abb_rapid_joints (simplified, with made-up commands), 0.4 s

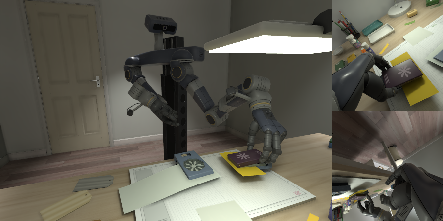R joints -85 53 57 78 10 -94 160, 317 334 834, 17 97 -15, -67 1 -74, 16, tips 15 25 124, 15 69 126, 6 43 74, -10 40 66, -22 39 60. L joints 92 45 -31 82 40 -83 -1, 336 658 786, 17 -14 -98, -68 -73 -1, 49, tips 17 -16 124, 24 -79 125, 6 -79 125, -10 -43 56, -22 -42 51. Torso joints 424. Camera 861 749 1024, -75 -63 -20, -64 77 -3
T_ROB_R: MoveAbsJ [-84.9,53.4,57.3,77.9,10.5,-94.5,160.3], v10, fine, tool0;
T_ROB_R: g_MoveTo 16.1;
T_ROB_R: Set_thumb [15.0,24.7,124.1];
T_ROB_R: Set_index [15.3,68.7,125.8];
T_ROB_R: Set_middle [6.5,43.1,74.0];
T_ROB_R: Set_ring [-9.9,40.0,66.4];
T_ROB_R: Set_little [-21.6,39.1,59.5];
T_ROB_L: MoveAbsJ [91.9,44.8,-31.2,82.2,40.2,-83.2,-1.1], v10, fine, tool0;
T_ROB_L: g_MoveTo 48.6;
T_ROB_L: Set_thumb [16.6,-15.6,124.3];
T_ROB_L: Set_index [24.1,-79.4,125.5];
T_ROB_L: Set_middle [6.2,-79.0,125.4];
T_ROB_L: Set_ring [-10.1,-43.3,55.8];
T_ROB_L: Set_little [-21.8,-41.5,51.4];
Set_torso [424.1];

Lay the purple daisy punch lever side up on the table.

T_ROB_R: g_MoveTo 15.9;
T_ROB_R: Set_thumb [15.4,24.0,124.1];
T_ROB_R: Set_index [15.3,68.3,125.8];
T_ROB_R: Set_middle [6.4,43.4,73.3];
T_ROB_R: Set_little [-21.5,39.0,59.5];
T_ROB_L: MoveAbsJ [91.5,43.3,-32.1,81.1,37.9,-80.6,-2.5], v60, fine, tool0;
T_ROB_L: g_MoveTo 33.9;
T_ROB_L: Set_thumb [21.1,-59.7,108.2];
T_ROB_L: Set_index [22.0,-56.3,120.5];
T_ROB_L: Set_middle [5.5,-56.8,118.5];
T_ROB_L: Set_ring [-10.2,-43.6,55.6];
T_ROB_L: Set_little [-21.1,-40.7,52.1];
